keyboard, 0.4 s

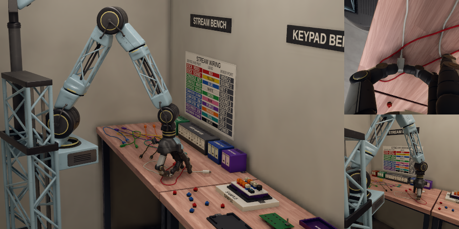R -2 798 2267, 3 100 3, 69 -5 72, 11, tips 0 -20 158, 30 108 170, 0 14 160, -30 95 176. Base. Camera 818, 0 23 97, 100 -1 0

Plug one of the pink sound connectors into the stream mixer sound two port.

> f9 s1 x1 thumb 0 -9 4 middle 0 11 5 ring 0 -1 0
